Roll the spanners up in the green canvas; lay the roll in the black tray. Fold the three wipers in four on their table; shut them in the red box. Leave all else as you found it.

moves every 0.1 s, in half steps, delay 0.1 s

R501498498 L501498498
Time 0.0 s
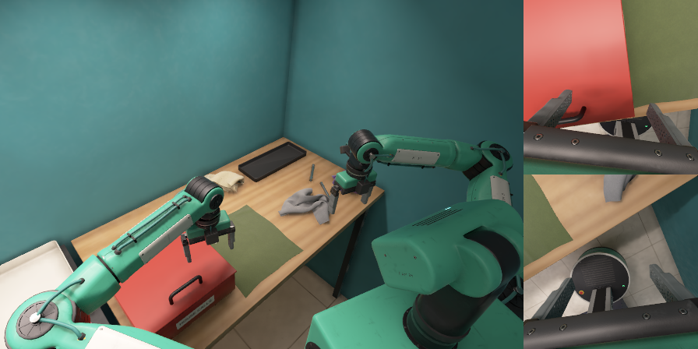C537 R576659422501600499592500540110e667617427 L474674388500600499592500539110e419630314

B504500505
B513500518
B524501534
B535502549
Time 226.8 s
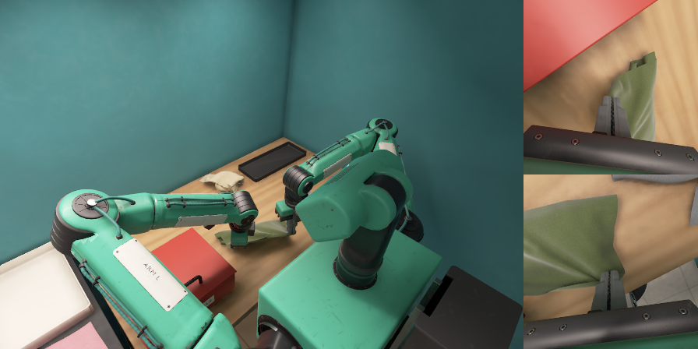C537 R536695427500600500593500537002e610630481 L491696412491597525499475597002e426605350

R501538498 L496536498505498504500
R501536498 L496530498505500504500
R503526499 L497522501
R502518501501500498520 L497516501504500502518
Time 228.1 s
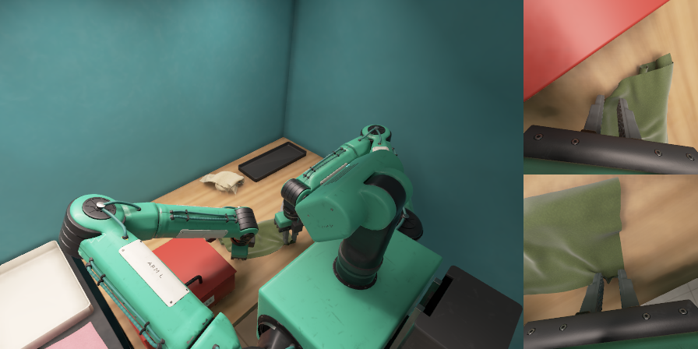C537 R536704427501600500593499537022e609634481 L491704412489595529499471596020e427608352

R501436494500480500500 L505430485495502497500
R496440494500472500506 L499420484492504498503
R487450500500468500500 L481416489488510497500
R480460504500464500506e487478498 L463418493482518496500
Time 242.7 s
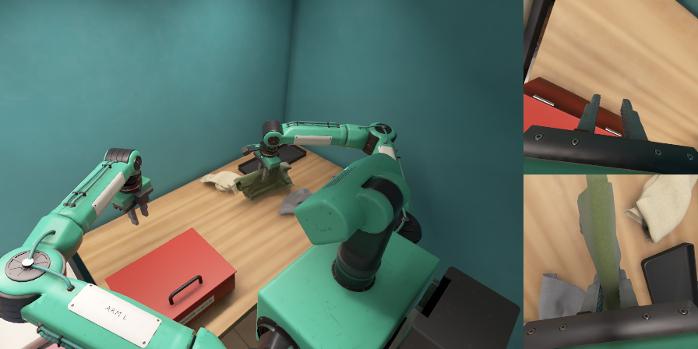C537 R512683492486598514446481582020e613633480 L417674419500600500545500589031e411614325

R524496583507492504500e520502496
R522496582507492504500e513502497
R521496584507494504500
R521494584509494504500
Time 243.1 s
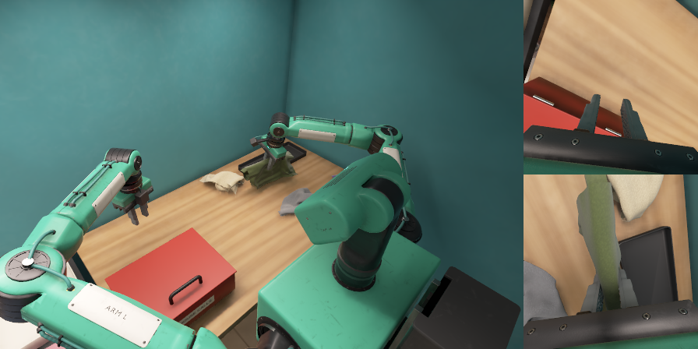C537 R518683511483597518442476578020e617634479 L417674419500600500545500589031e411614325

R519496583507494504500
R517496584507494504500
R510498580507492504500
R507498581508492502500
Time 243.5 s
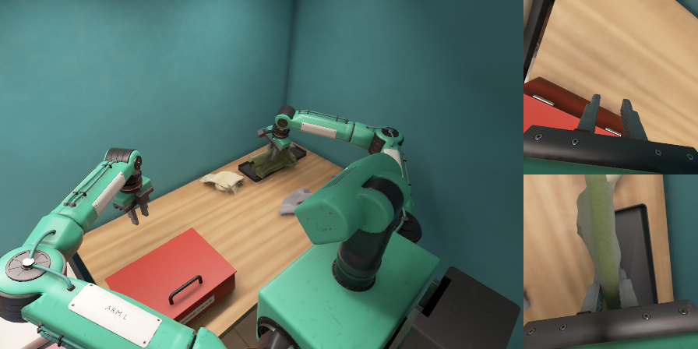C537 R521683530479595521439470574020e617636480 L417674419500600500545500589031e411614325

R501498580507494504500
R494502580507496504500e458502508
R491504573507496504500e454502508
R488504561507496504500e451504509
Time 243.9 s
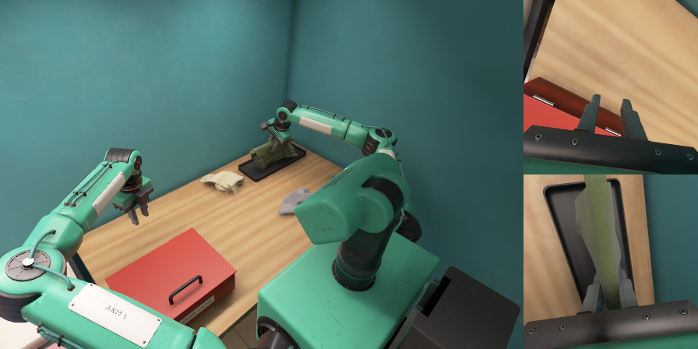C537 R522684548476594524437466570020e610637481 L417673419500600500545500589031e411614325

R489504546505498503500
R491500531
R496498513
R499496502502500501500
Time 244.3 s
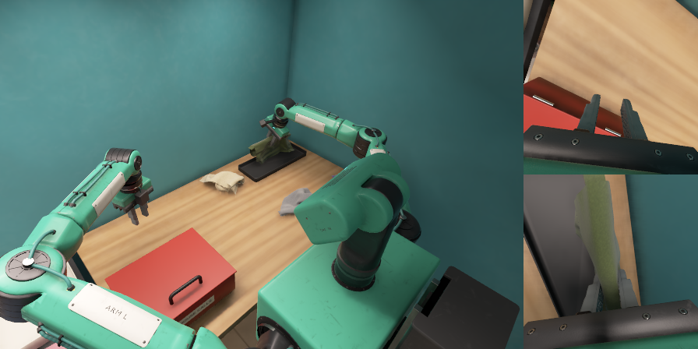C537 R520686558474593526436463568020e604638482 L417674419500600500545500589031e411614325

hold
hold
hold
hold
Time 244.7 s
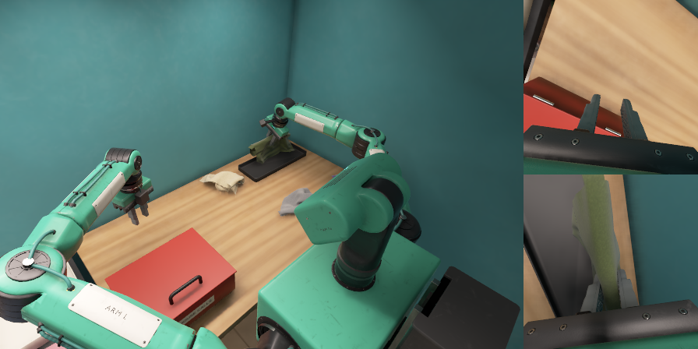C537 R520686558474593527436463568020e604638482 L417674419500600500545500589031e411614325

R498492495
R496492494
R498494495
hold
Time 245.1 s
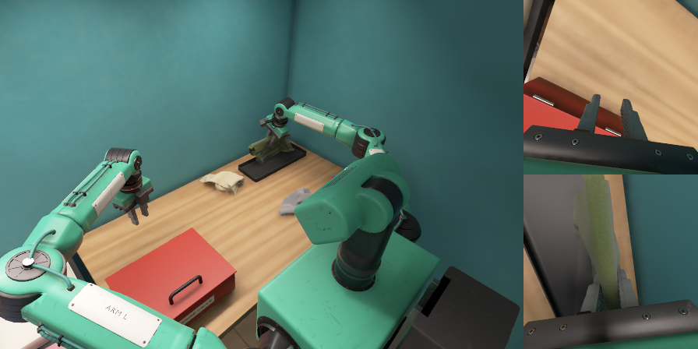C537 R519685558474593527436463568020e604637482 L417674419500600500545500589031e411614325

hold
hold
hold
hold
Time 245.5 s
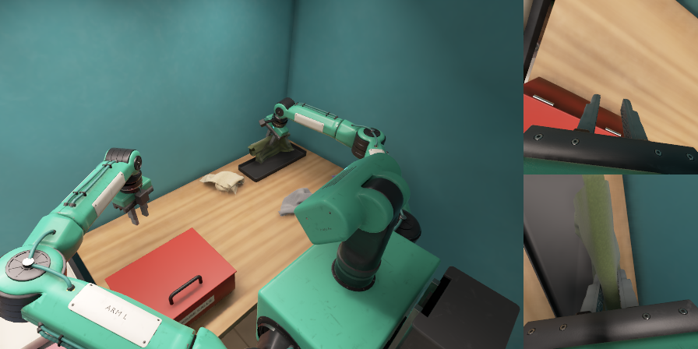C537 R519685558474593527436463568020e604638482 L417674419500600500545500589031e411614325

hold
hold
hold
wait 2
R497498496506500505500
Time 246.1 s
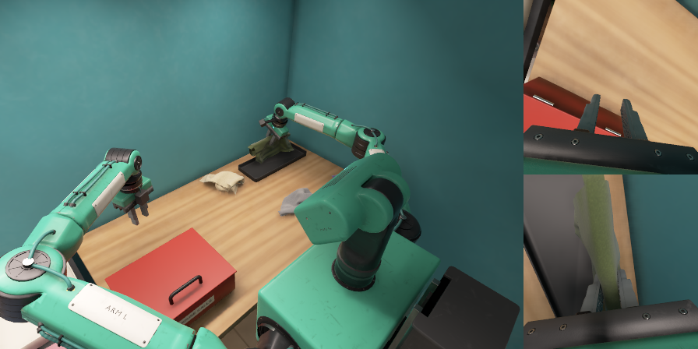C537 R519685558474593527436463568020e604638482 L417674419500600500545500589031e411614325

R494502499511500510500
R493506501517500515500
R490508502522500520500
R490510502522500520500
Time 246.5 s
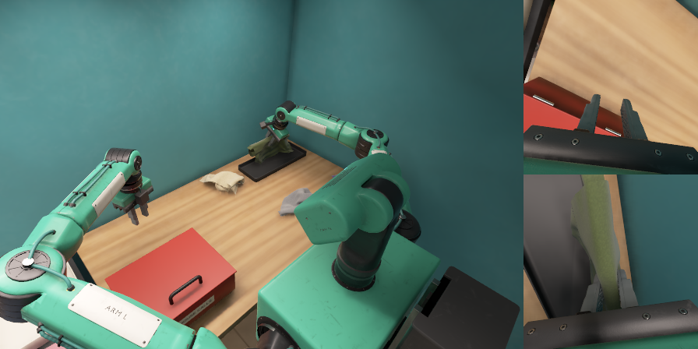C537 R518687558466587536440451563020e611640481 L417674419500600500545500589031e411614325

R489506499518498518500
R492504498514498513500
R495502497509500509500
R498502495506500505500
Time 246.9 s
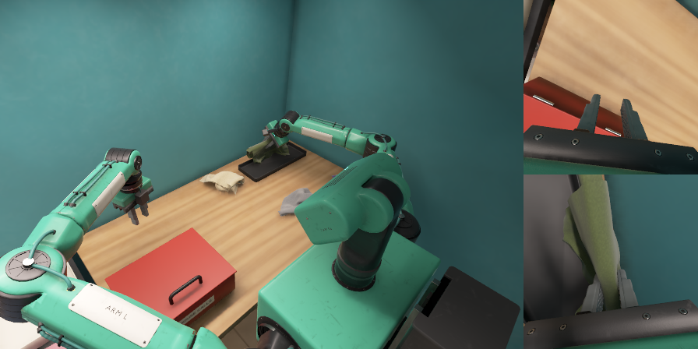C537 R516689559457578546446437556020e616643480 L417674419500600500545500589031e411614325

R502508492503500504500
R506514487503500504500
R508514484e512504499
R511514483504500502500e513502497
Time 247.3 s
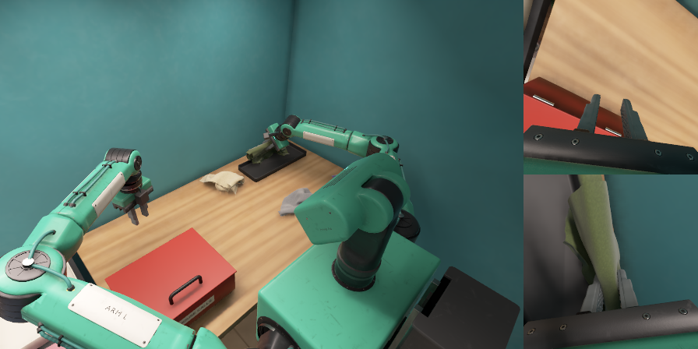C537 R516692557455575547448434555020e619644479 L417674419500600500545500589031e411614325

R511512483e510502498
R513512482500500500500
R517508479498500499500
R520508478497500496500
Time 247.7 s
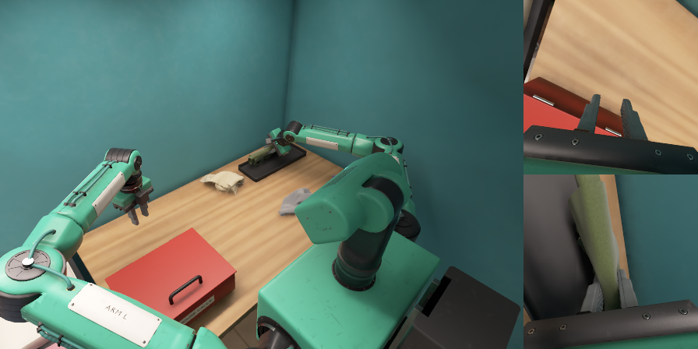C537 R519696554454575548449434555020e623645478 L417674419500600500545500589031e411614325

R520508478497500496500
R519508480495500496500
R517508479494500495500
R513508482494500495500
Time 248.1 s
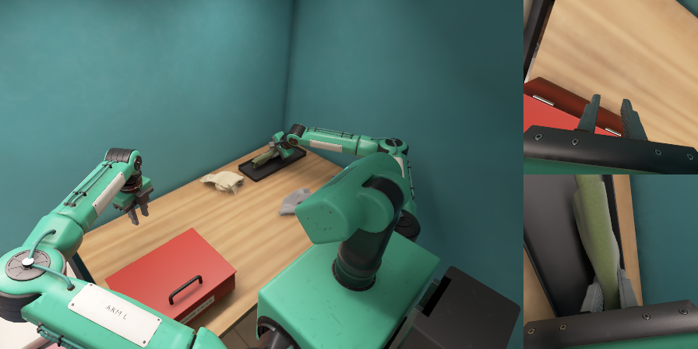C537 R523698550457578546447437557020e626645477 L417674419500600500545500589031e411614325

R512506484495500496500
R509504487497500496500
R506500492497500496500
R503498495
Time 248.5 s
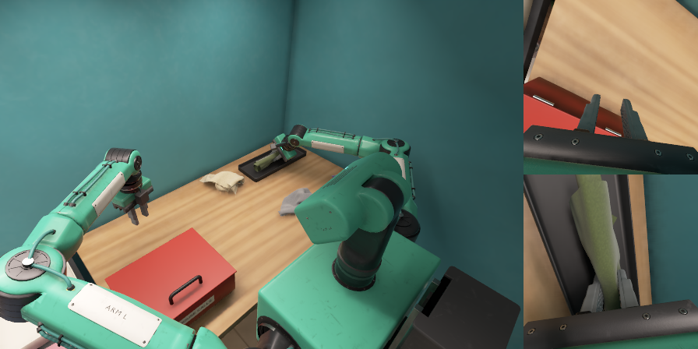C537 R525700548459581543445441559020e627645477 L417674419500600500545500589031e411614325

hold
hold
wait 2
R501498498495500496500
R501500498491500491500
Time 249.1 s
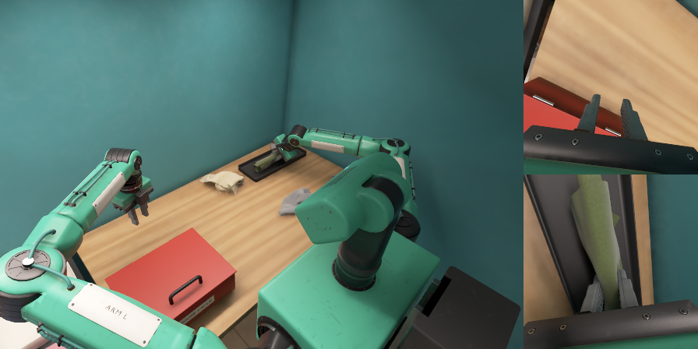C537 R525701548460581542444442559020e626645477 L417674419500600500545500589031e411614325

R499502497486500484500
R499504497479500479500
R496502498477500478500
R496498498477500478500e430486515
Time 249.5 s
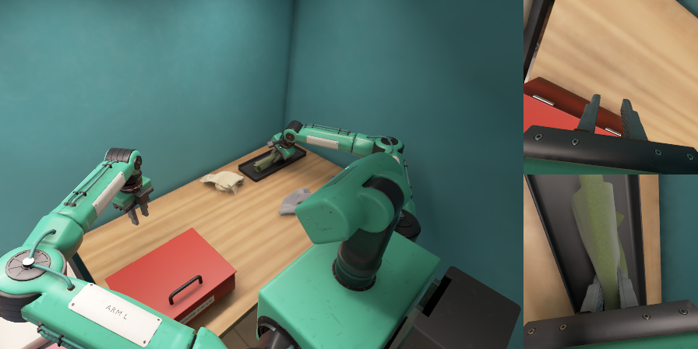C537 R525702548471591530438458566020e617644480 L417674419500600500545500589031e411614325

R496498500477500478500
R496498500477500478500
R497498501481500480500
R497496501484500483500
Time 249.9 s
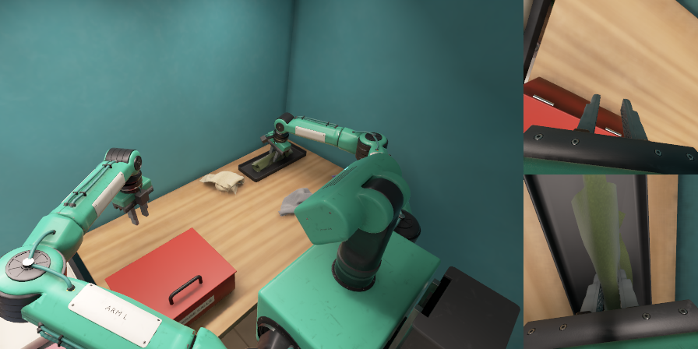C537 R524703549486598514433480571020e603642482 L417674419500600500545500589031e411614325

R496496500488500488500
R496496498491500491500
hold
R501496498499500497500
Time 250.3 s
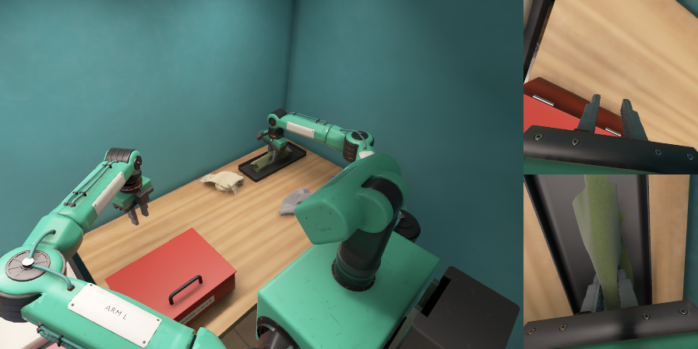C537 R524703549494600505431492572020e595642483 L417674419500600500545500589031e411614325

hold
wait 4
R501496498
hold
hold
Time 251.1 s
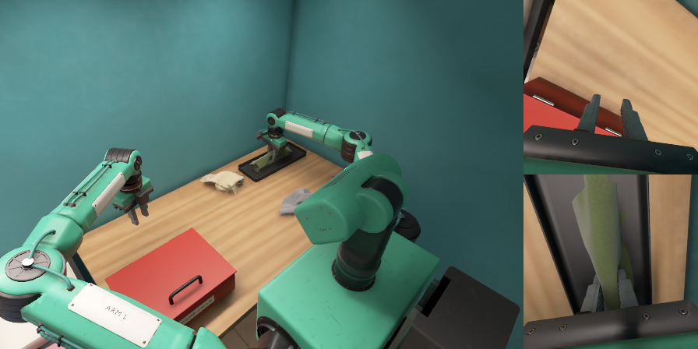C537 R524703550495600505431493572020e594642483 L417674419500600500545500589031e411614325

hold
R502498496500500500510
hold
hold
hold
